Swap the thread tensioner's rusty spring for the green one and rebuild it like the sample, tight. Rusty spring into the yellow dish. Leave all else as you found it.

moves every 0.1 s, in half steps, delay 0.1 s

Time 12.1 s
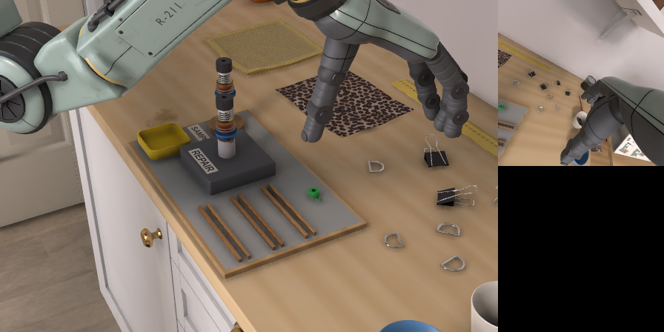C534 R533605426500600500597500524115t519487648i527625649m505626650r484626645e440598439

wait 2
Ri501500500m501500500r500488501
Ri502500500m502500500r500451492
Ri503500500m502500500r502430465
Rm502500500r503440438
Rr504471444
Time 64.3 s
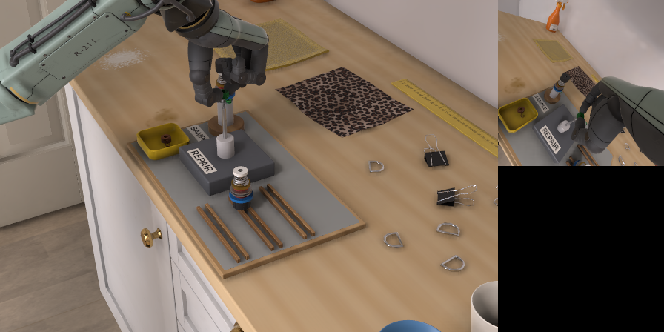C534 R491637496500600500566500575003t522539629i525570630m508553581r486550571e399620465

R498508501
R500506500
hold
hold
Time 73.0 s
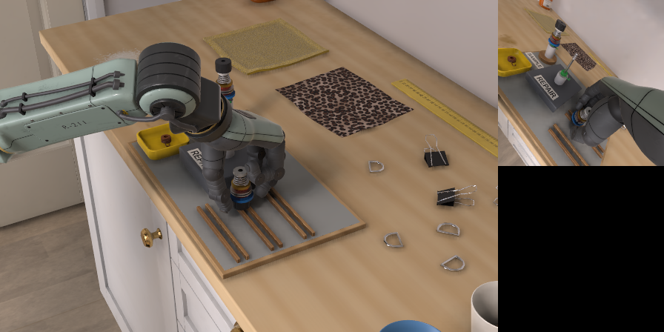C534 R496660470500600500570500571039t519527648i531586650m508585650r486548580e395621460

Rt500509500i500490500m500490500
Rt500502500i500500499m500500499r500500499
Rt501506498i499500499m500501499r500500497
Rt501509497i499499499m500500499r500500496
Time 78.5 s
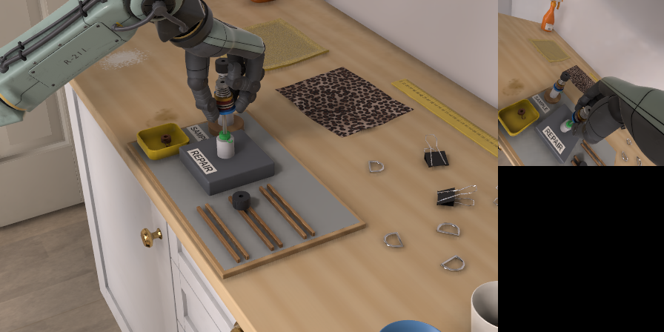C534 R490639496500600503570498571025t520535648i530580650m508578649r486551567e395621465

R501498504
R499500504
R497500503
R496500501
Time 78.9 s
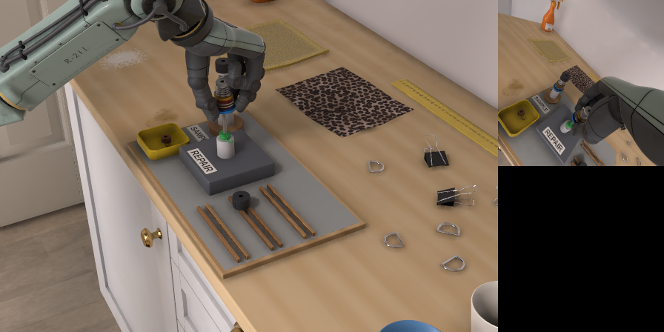C534 R490639496500600503570498571025t519534648i530579650m508578649r486551567e396621465

R500500500
R502502499
hold
hold
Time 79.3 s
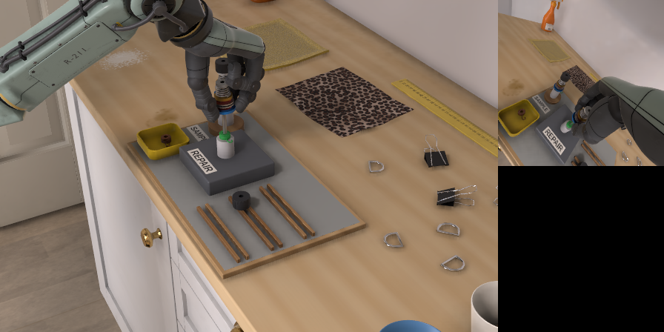C534 R490640496500600503570498571025t519534648i530579650m508578649r486551567e395621465

hold
R500504500
R500510500
R500512500
R500512500
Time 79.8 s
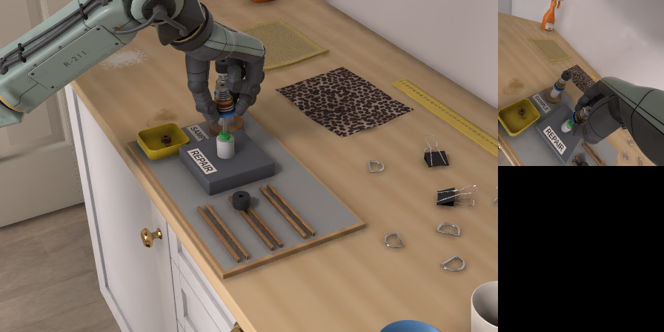C534 R490641496500600503570498571025t519534648i530579650m508578649r486551567e395621465

R500510500
R500510500i500495498m500499500
R500512500
R500510500
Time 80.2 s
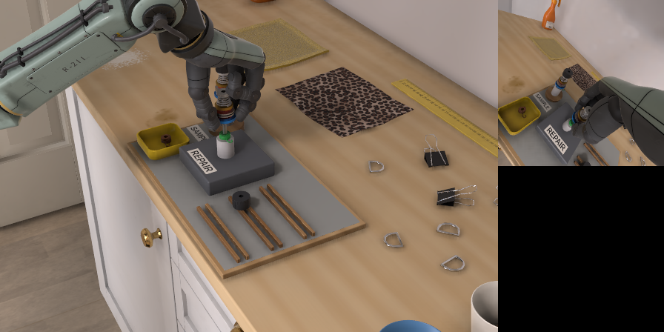C534 R490644496500600503570498571025t519534648i531579650m508578649r486551567e394622465

R500506500
hold
hold
Rt503508499m500498500
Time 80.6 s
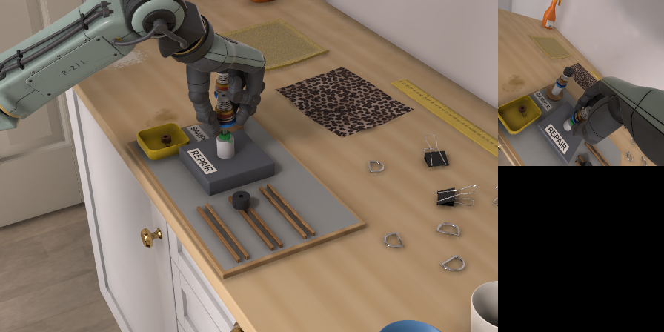C534 R490645496500600503570498571025t519535648i531579649m508578649r486551567e393622465

hold
R498500501501500496500
R498500501501500491500
R498502501
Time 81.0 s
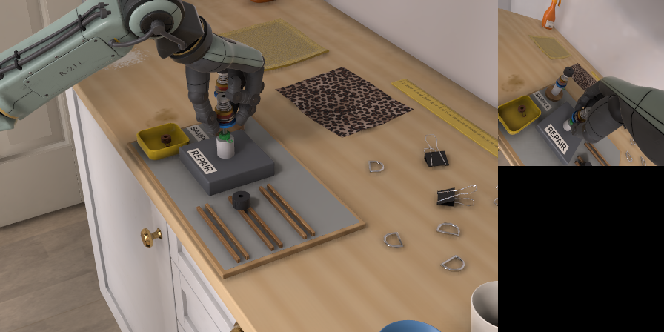C534 R490645496502600503570496571025t520534649i531580649m508578650r486551567e392622465

R500504500501500497500
R500506500
R500508500
hold
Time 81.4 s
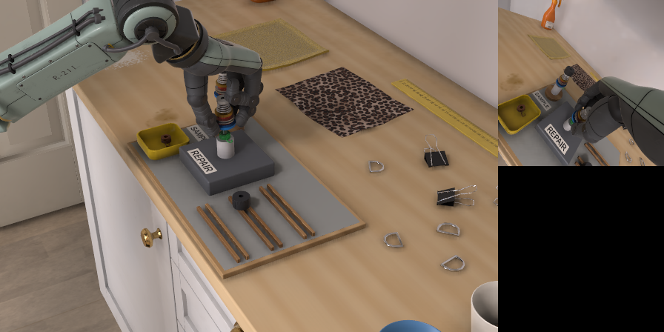C534 R490646496504600504570494571025t520534649i531580649m508578650r486551567e390622464

hold
hold
R500502500
R500506500498500501500
R501510502497500503500t500508498
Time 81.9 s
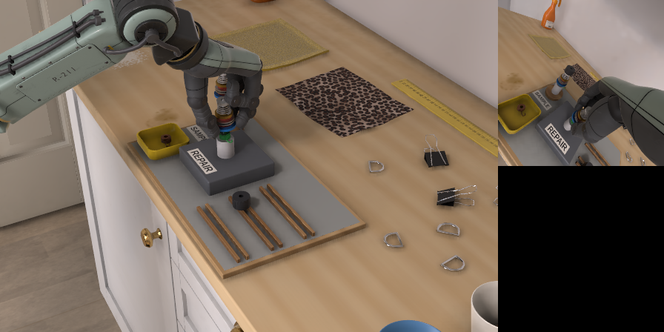C534 R490646496504600504570494571025t520534649i531580649m508578650r486551567e390622464

R501510502496500506500
R501510502496500506500
R501508502495500504500
R500504500
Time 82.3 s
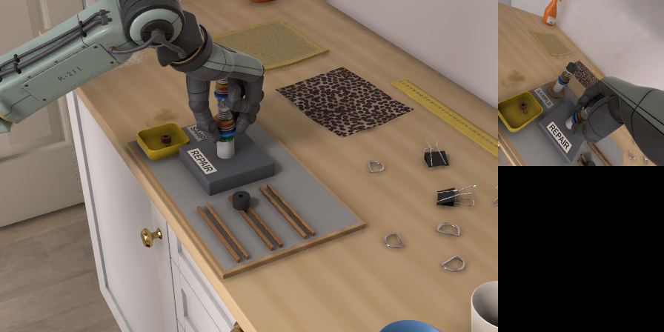C534 R489649496501600501570499571025t519535648i531580649m508578650r486551567e391622465

R500500500
hold
hold
Rt501506498i499496499
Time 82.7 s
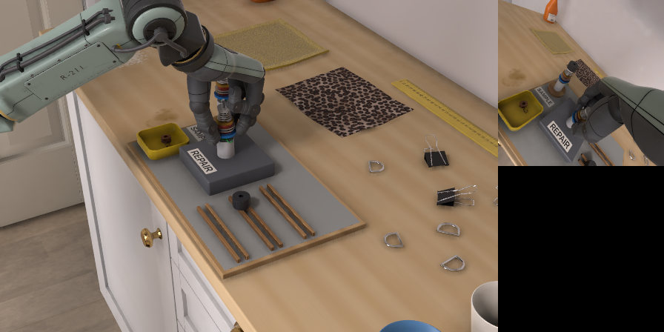C534 R489649496500600500570500571025t519535648i531580649m508578650r486551567e392622465

Rt500502500i500499500m500499500
Rt500499500i500501500m500501500
hold
Rt500499500i500501500m500502500
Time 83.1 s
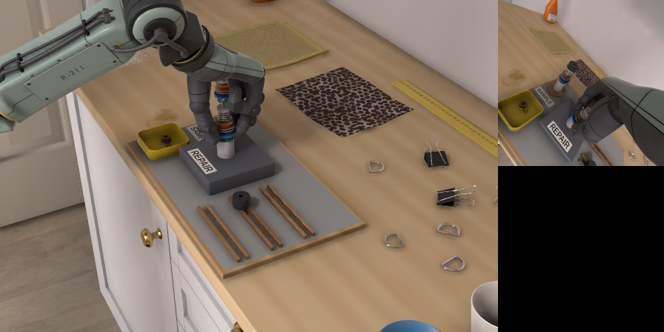C534 R490649496500600500570500571027t519534649i531580650m508578650r486551567e392622465

Ri500501500
Rt500497500i500504500m500504500
Rt500497500
Rt500496500i500502500m500503500r500499502
Rr500498506
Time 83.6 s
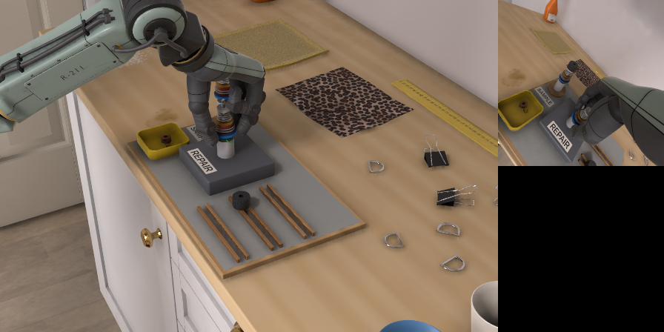C534 R490649496500600500570500571034t519530649i531585650m508583650r486551567e392622465

R500496500t500497500i500501500m500502500r500499506
R500484500m500502500r500499507
R500468500r500499506
R500444500r500499505
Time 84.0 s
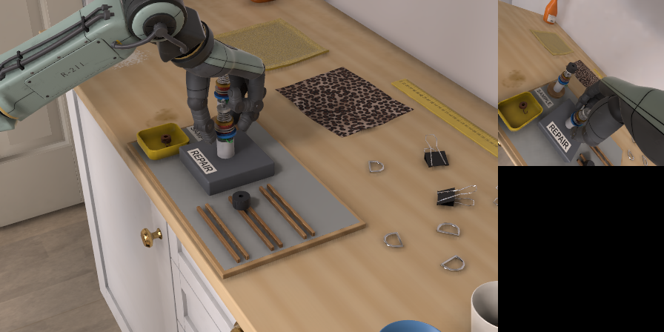C534 R489647496500600500570500571039t519527649i531586650m508585650r486549575e392622465

R499428498t500502500i499499500m500498500r500499504
R502430493500502500500t501502500i499500500m500499500r500500502
R506444481501504502500t501506499i499499500m500498499r500500499
R510468454501508502500t500501500m500498500r500501500
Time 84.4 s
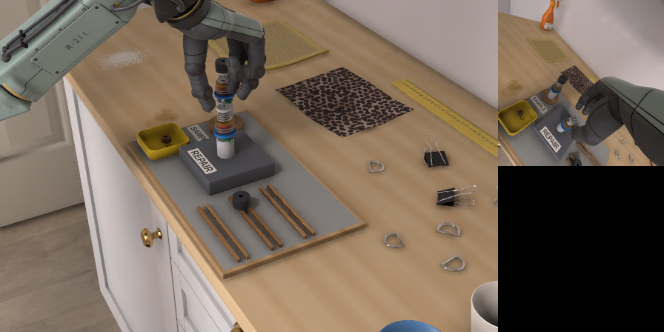C534 R490633495501600500571500571037t519529649i530585650m508584650r486548580e398621465

R516492429500514500500i500501500m500499500
R519506413500518500500t500502500i500499500m500498500r501500500
R519520413500518500500t500499500m500500501r500499501
R517548431498516501500t500501500i500501500m500499500
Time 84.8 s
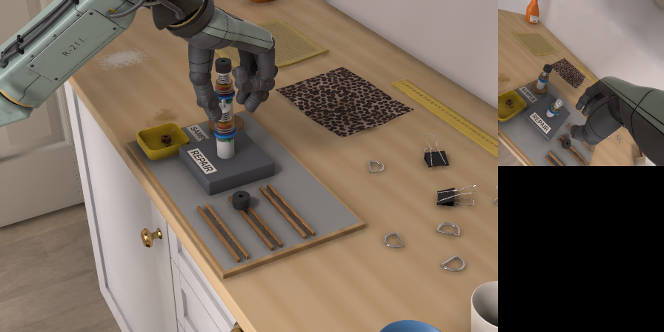C534 R493631479500600501578499562034t520531648i530585650m508582650r487549579e401620462

R510572454498516501500t500498500i501498500m500501500
R503586478498512501500
R500586494497508499500
R498564501499506498500
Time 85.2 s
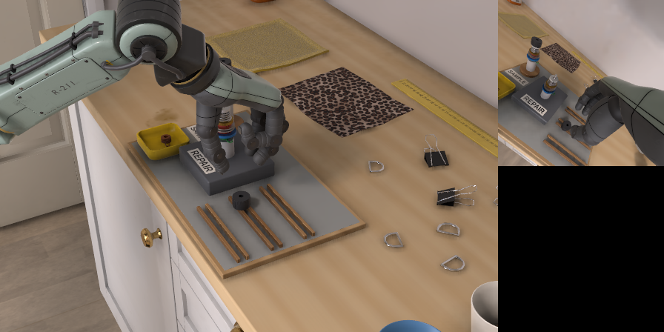C534 R495647470499600500584501554034t519530648i531583650m508583650r487548580e395621461

R499538503
R501520502
R501508502
hold
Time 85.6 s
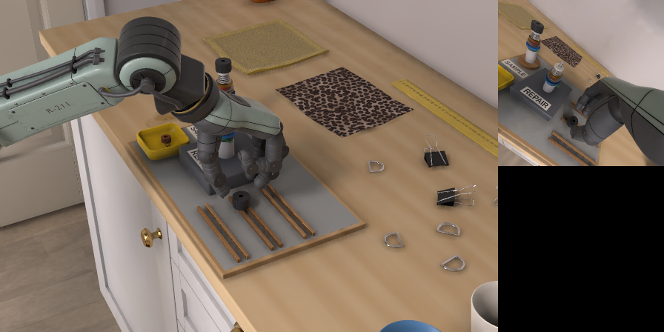C534 R495654470500600500585500552034t519529648i531583650m508583650r487548580e391622462

hold
R500502500i500501500
R500510500
R500516500t500504499i499499500m500498499r500501499
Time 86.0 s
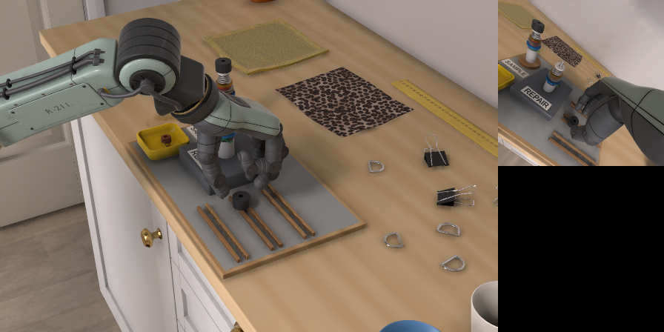C534 R495655470500600500585500552035t519529648i531583650m508583650r487548580e391622462

R500520500t500501500i499500500m500499500
R498524501
R498524501t501506499i500497499m500497499r500500498
R500518500t501514497i500493499m500493498r500500496
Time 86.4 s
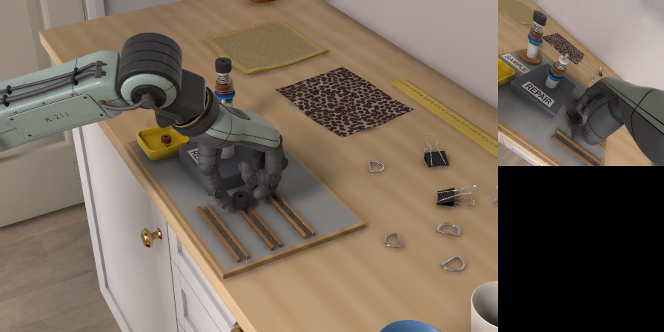C534 R495660470500600500585500552033t519531648i530583650m508582650r486549579e389622462

R500510500t501517495i499492498m500492497
Rt499495501i500502501m500502501r500500502
Rt499490503i500503502m500504502
Rt499493502i501503501m500503501
